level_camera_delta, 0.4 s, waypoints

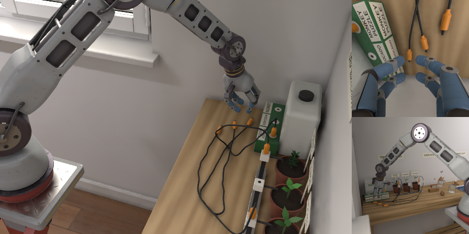R 227 721 943, 32 94 11, -86 24 46, 19, tips 18 -17 146, 18 17 147, -18 18 146, -18 -17 147. Base. Camera 809, 0 63 77, 100 0 0

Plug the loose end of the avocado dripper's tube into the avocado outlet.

R508546493478533515499t500500500i500500500m500501500r500500500 B500500500
